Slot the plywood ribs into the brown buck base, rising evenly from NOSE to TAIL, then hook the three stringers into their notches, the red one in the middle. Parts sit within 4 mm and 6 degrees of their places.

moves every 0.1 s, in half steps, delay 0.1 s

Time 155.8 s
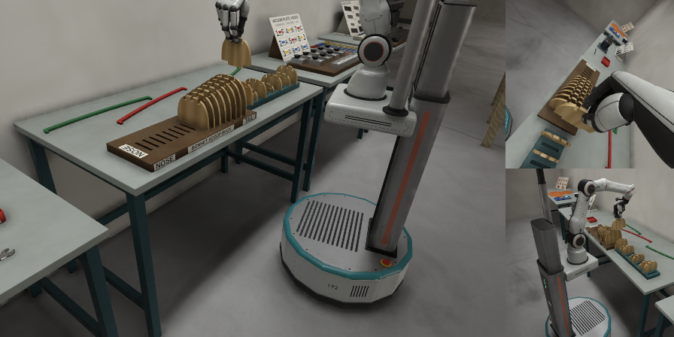C530 R485566613501600504444504417003t521555676i534578678m509578677r486560580l469559573e593481604

R445490411
R445500413500500502500
R445508415
R445514413500500502500
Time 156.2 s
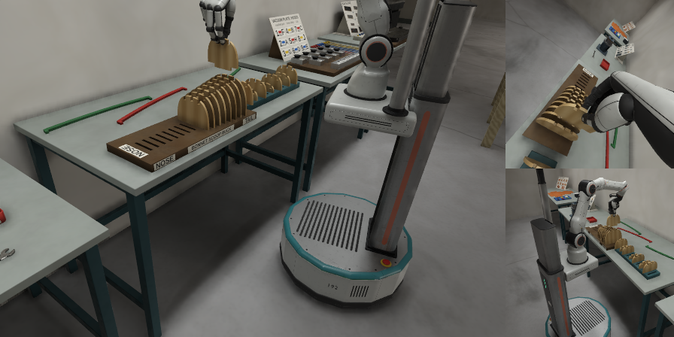C530 R473565593502600505444505417003t521555676i534578678m509578677r486560580l469559573e587483600

R445518413
R445518415
R443518413500500502500
R445518415
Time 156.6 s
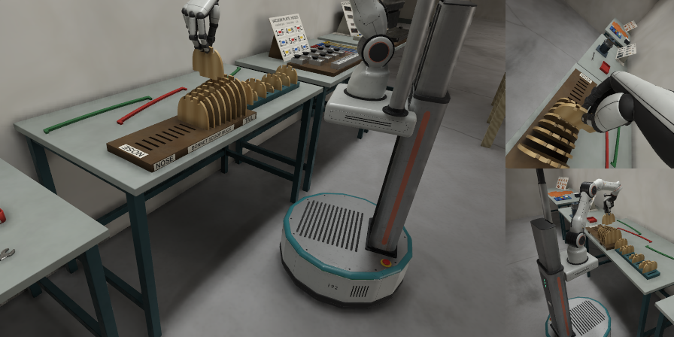C530 R459570571503600506444506417003t521555676i534578678m509578677r486560580l469559573e573490594

R445522413
R445524417500500504500
R452534427502500502500
R461544440
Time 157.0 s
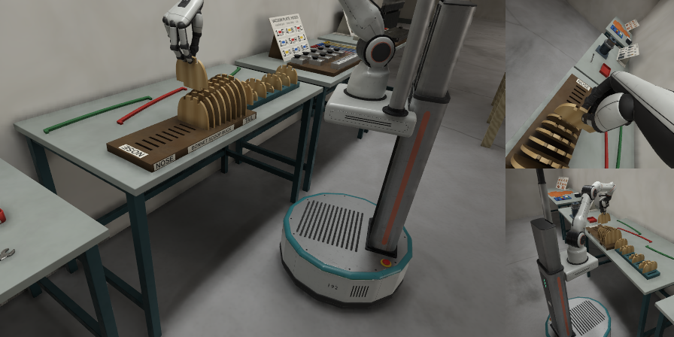C530 R448575554503600507444507417003t521555676i534578678m509578677r486560580l469559573e564496589

R474558461502500502500
R485568477504502500500
R493578490508500498500
R496580496510500497500
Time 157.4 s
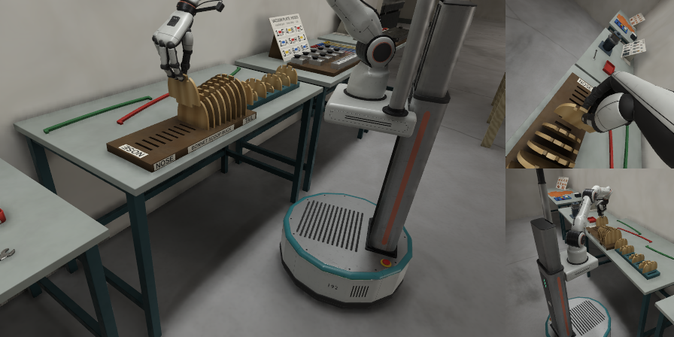C530 R443591546506599511444513418003t521555676i534578678m509578677r486560580l469559573e554507583

R496570492516500495500
R495554486522500493500
R495540484524502491500
R495532484522502493500
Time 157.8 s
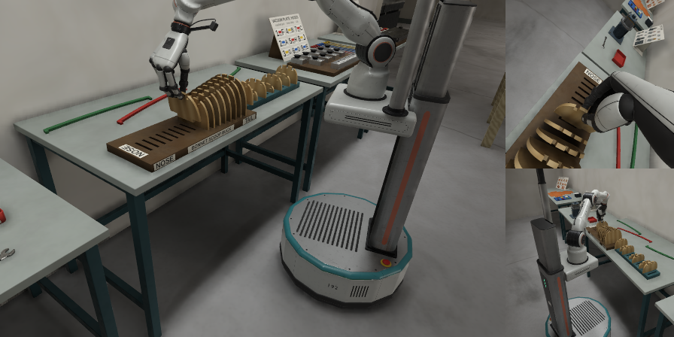C530 R442604544511597523445526420003t521555676i534578678m509578677r486560580l469559573e550513579

R497522490516500495500
R500514494512500495500
R500504498
R502500498
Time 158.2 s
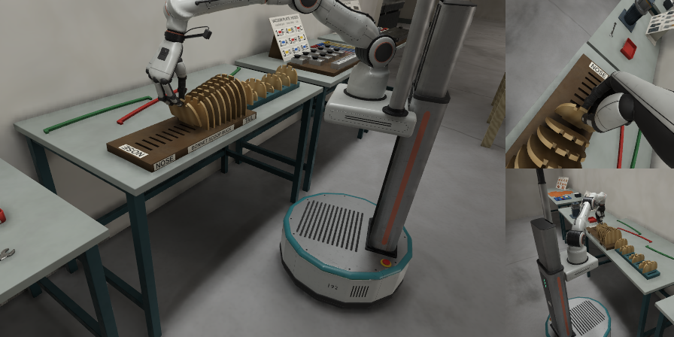C530 R441609542517593534446537424003t521555676i534578678m509578677r486560580l469559573e544524573

hold
hold
hold
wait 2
R504496504
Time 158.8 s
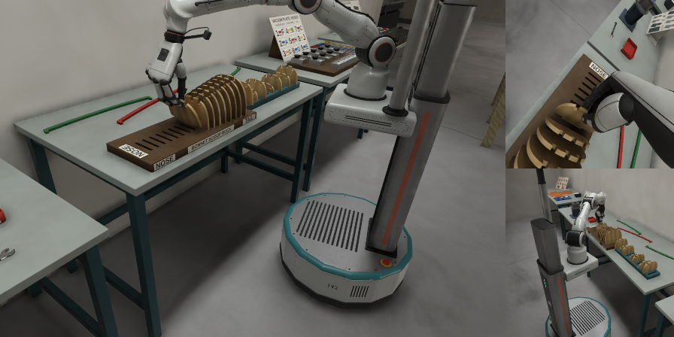C530 R441609542516593534446537424003t521555676i534578678m509578677r486560580l469559573e544524573

hold
hold
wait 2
R504500500502498500500
R506504500502496500500
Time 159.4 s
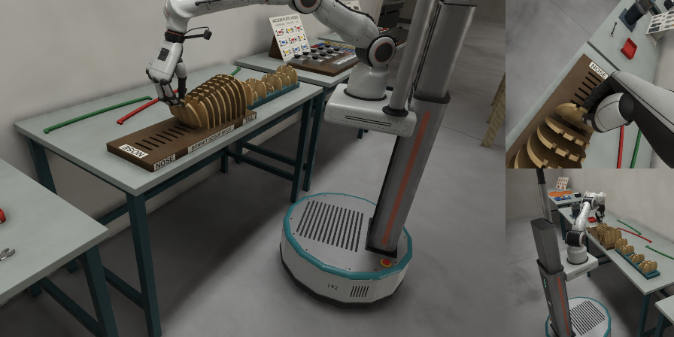C530 R441609542516593534446537424003t521555676i534578678m509578677r486560580l469559573e544523573

R506506500
R504504502
R504504502
R504504502
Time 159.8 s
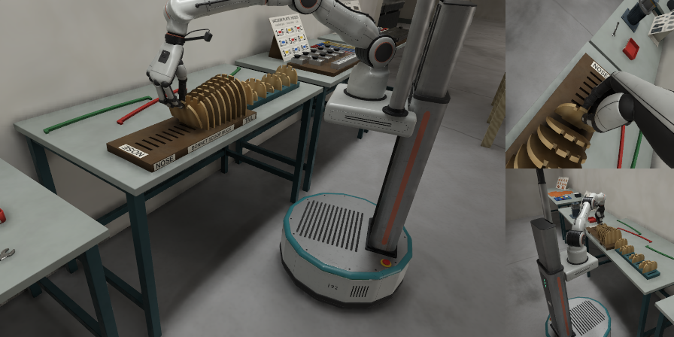C530 R442610542516592535447538424003t521555676i534578678m509578677r486560580l469559573e544523573

R502504500
R502504500
R504496502
hold
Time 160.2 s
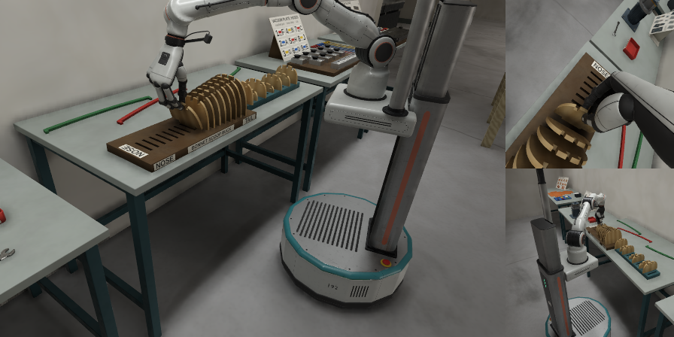C530 R441611542516592535447537424003t521555676i534578678m509578677r486560580l469559573e544524573

hold
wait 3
Rt501514496m499493497r500501499
R502496502498500502500
R504494502494500504500
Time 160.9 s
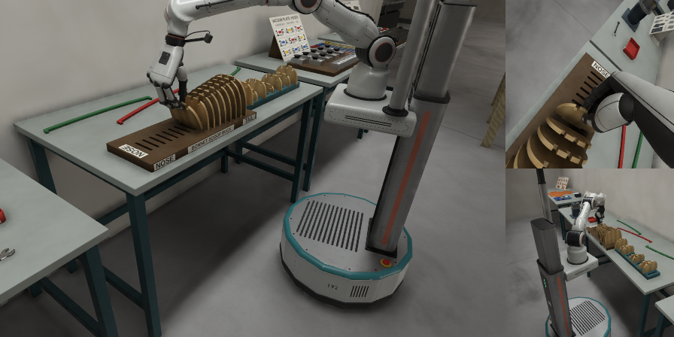C530 R442611542516592535447538424003t521554676i534578678m509578677r486560580l469559572e544523573

R506494504488500509500
R508494506485500511500
R511494509487500511500
R513496509488500509500
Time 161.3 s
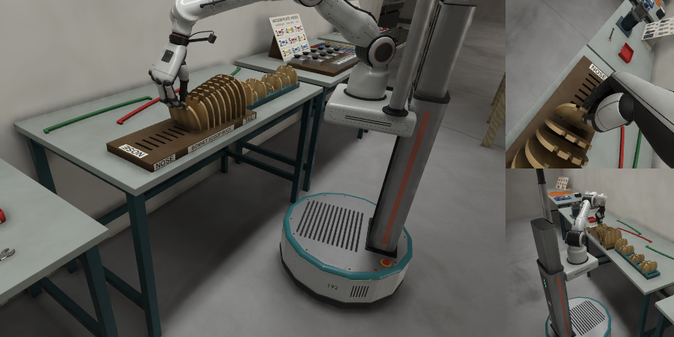C530 R442611542511596528445529421003t521554677i534578678m509578678r486561579l469559572e548517576

R515498509490500507500
R515498509490500507500
R513496511488500505500
R511496513488500505500
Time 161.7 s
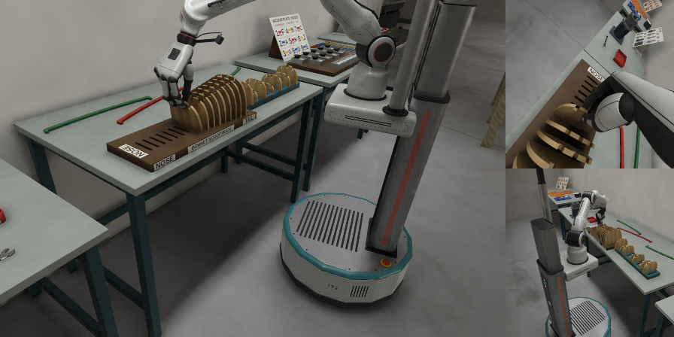C530 R444611544504598519444518419003t520554677i534578678m509578678r486561579l469559572e553509580

R511498513488500505500
R511500511490500503500
R507502512490500501500
R505502512490500499500
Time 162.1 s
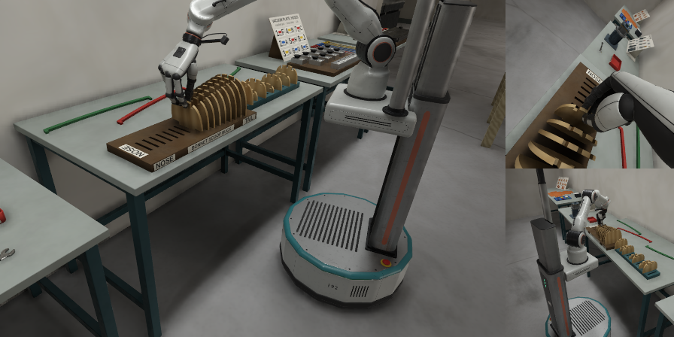C530 R446611546501599512444511418003t520554677i534578678m509578678r486561579l469559572e555506583

R505502514490500499500
R503504514490500499500
R503504512492498498500
R503502512494498500500
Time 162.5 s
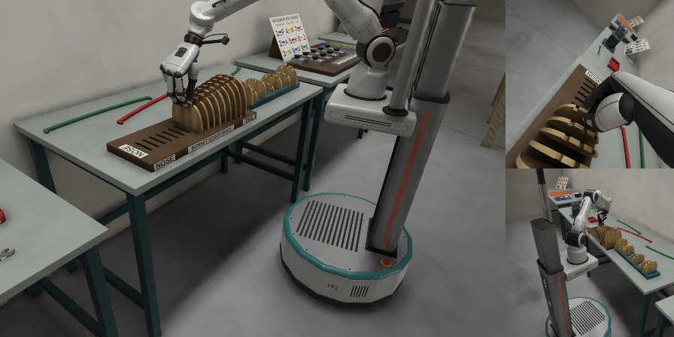C530 R446612549502600505444505417003t520554677i534578678m509578677r486561579l469559572e554506585

R503502512496500500500
R504504508
R504504504
hold
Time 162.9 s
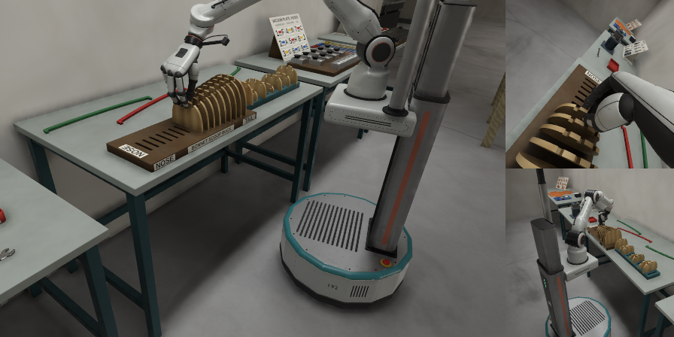C530 R446613550502600502444503417003t520554677i534578678m509578677r486561579l469559572e554507587

hold
Rt501509497i499495499m500496498
Rt500502500i500499500m500499500
Rt500499500i500501500m500501500
Rt500499500i500502500m500502500
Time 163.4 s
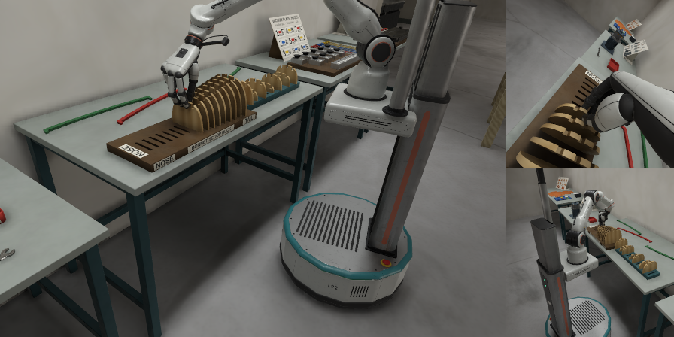C530 R446613551502600502444503417005t520553677i534579678m509579678r486561579l469559572e554507587

Rt500499500i500502500m500502500
Rt500498500i500503500m500503500
Rt500497500
hold
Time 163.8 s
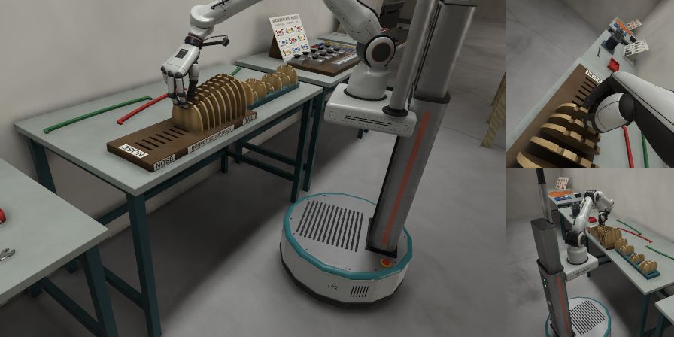C530 R446613550502600502444503417010t520551677i534582678m509582678r486561579l469559572e554507587

hold
hold
hold
R502496500
R502492500
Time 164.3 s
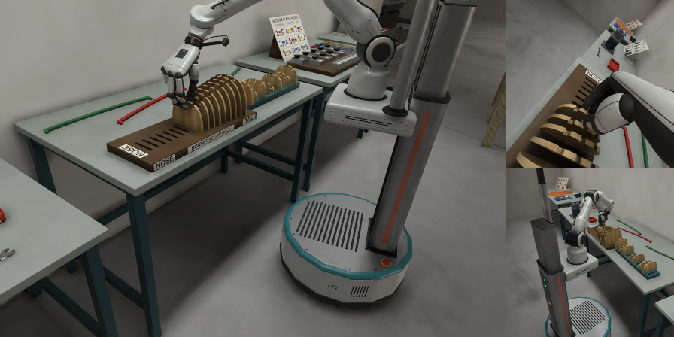C530 R446613550502600502444503417012t520549677i534583678m509582678r486561579l469559572e554507587

R502486500
R500474500t501498500i500503500m500503500r500499502l500499502
R500454500t501497500i500504500m500504500l500500504
R502436500r500497509l500498504
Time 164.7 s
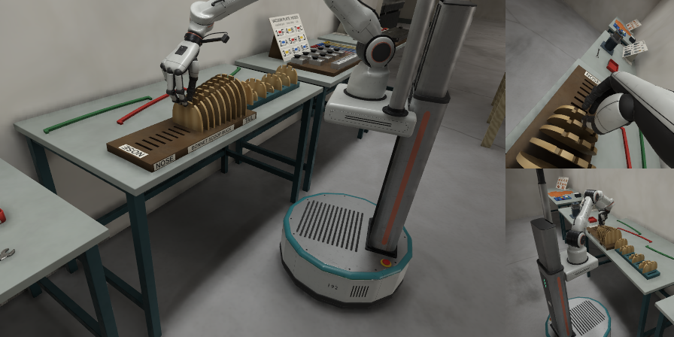C530 R445608550502600502444503417016t520548677i534585678m509585678r486560581l468559574e555506587

R504424502r500498506l501497508
R504422502l501498505
R502432502r500500503l501501504
R502448502t501500500l501500502
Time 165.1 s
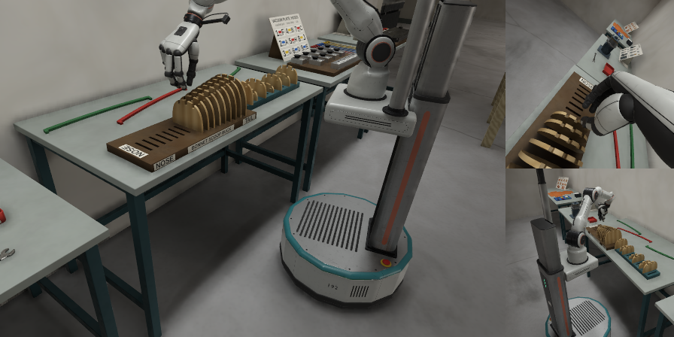C530 R446593550502600502444503417019t521546677i534586678m509586678r486558587l469556581e558502587

R502472502r500500503l501499504
Rr500500503
Rr500500503
R502500500r500500503
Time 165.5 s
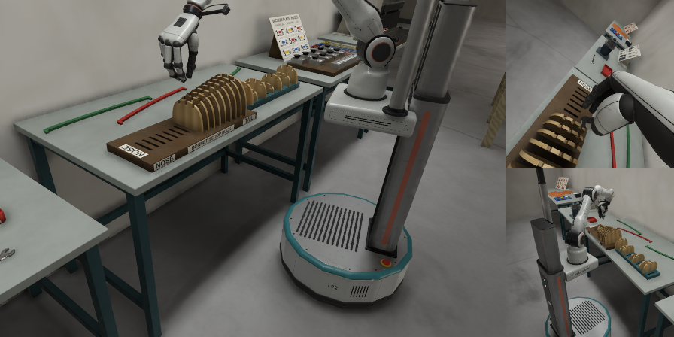C530 R446589550502600502445503417019t521546677i534586678m509586678r486558591l470556584e559501587

Rr500499502
hold
hold
R502498500
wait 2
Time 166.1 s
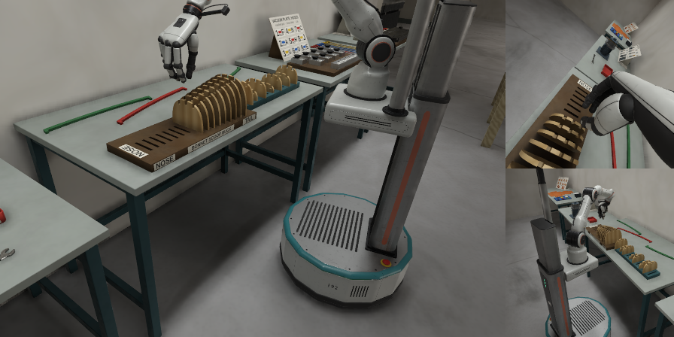C530 R445589550502600502445503417019t521546677i534586678m509586678r486557594l470555585e559501587

hold
R504494502
R504486502e500488500
R502476502e500478500
R502474500e500476500
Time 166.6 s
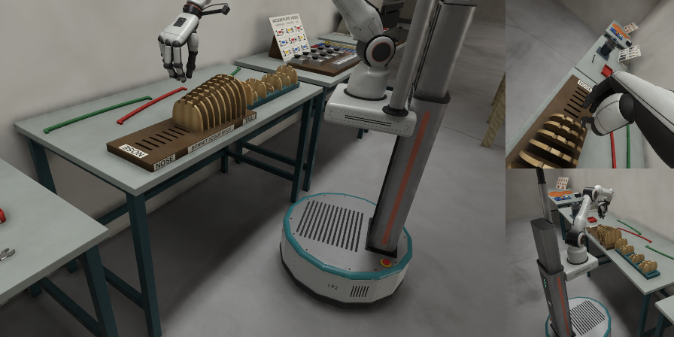C530 R446587550502600502445503417019t521546677i534586678m509586678r486557594l470555585e559499587

R504486500
hold
R502498502
hold
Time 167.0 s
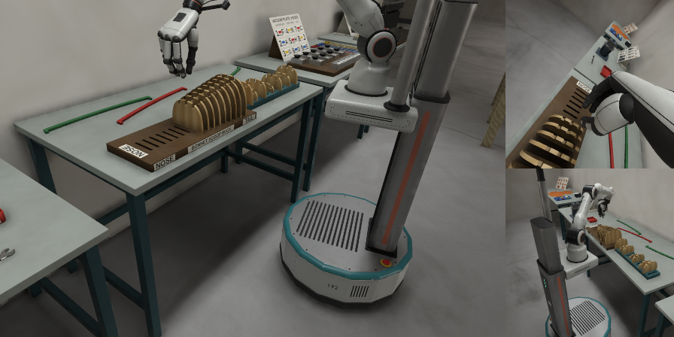C530 R446585550502600502445503417019t521546677i534586678m509586678r486557594l470555585e559497587

hold
hold
B501507500
B504521500
B506532499
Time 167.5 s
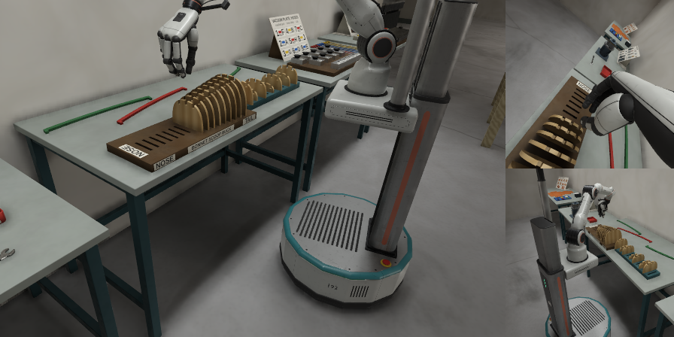C530 R445584549502600502444503417019t521546677i534586678m509586678r486557594l470555585e557497584

B507534499
B505525500
hold
hold
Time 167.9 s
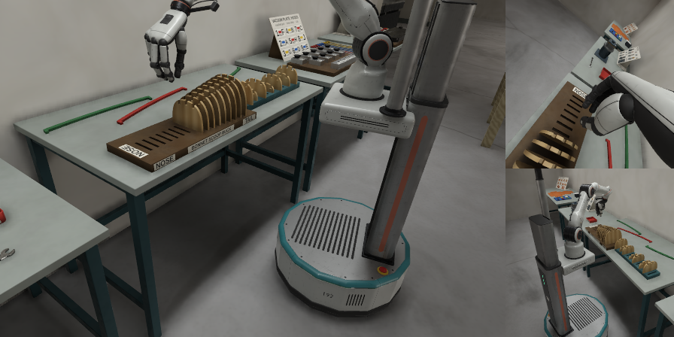C530 R437585537503600502445504417019t521546677i534587678m509586678r486557594l470555585e551497575

hold
hold
hold
hold
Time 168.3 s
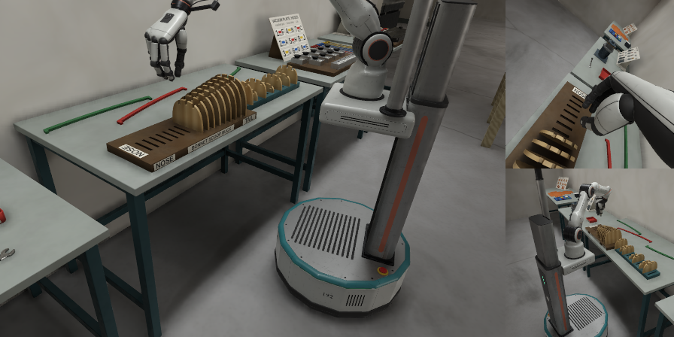C530 R438584538502600502444503417019t521546677i534587678m509586678r486557594l470555585e552497575

hold
R513498517
R526500537
R535500554
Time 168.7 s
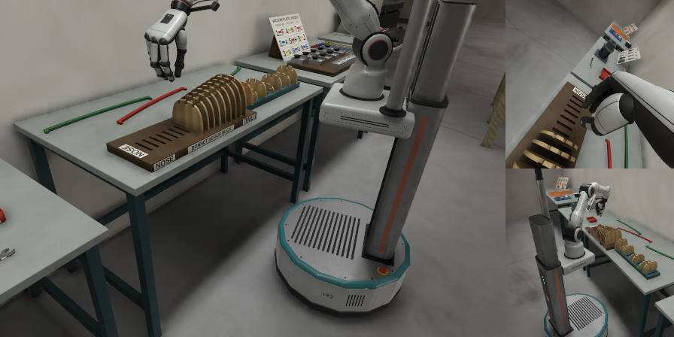C530 R439585539502600502445503417019t521546677i534587678m509586678r486557594l470555585e552496575

R542500564
R548504573
R555506583500500500500
R557504587
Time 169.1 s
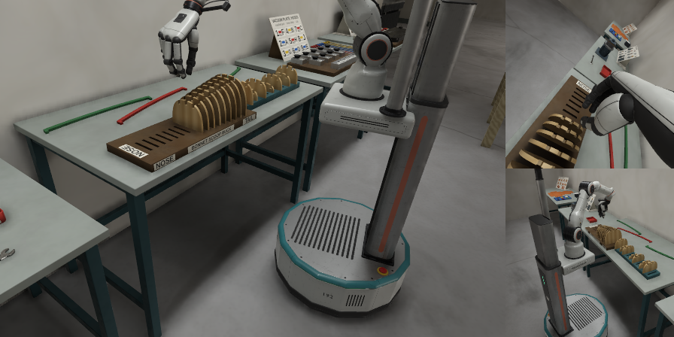C530 R447585553501600502444502417019t521546677i534587678m509586678r486557594l470555585e559490581

R557504587
R555506585500500498500
R557506587
R555504587500500500500
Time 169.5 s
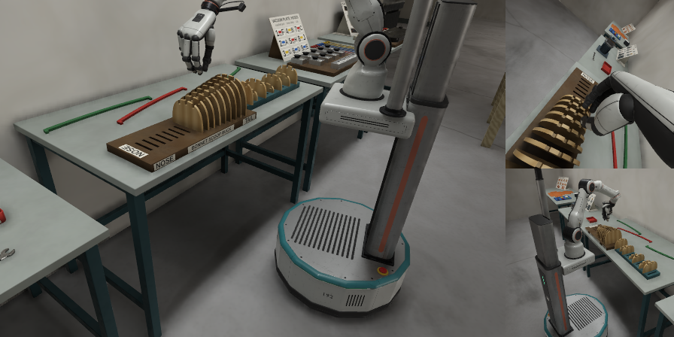C530 R459587572500600501444501417019t521546677i534587678m509586678r486557594l470555585e568485587

R555506587
R557506587
R557506587
R555510585500500498500
